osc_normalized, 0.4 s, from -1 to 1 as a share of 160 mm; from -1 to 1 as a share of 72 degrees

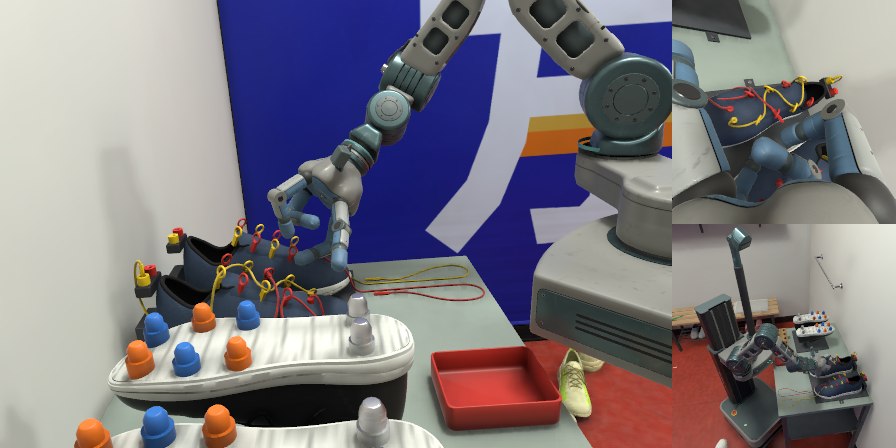R 486 307 141, 10 79 -61, 99 -10 3, 83, tips 0 -126 136, 7 0 132, 0 -24 99, -43 0 149. Base. Camera -122 708 433, 72 -60 -34, -66 -75 -7

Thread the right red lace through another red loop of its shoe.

[0.000, 0.000, 0.000, 0.000, 0.000, 0.000, 0.02, 0.000, 0.105, 0.087, 0.063, 0.000, -0.030, 0.000, 0.063, 0.064, 0.064, 0.000, -0.054, 0.000, 0.000, 0.000]
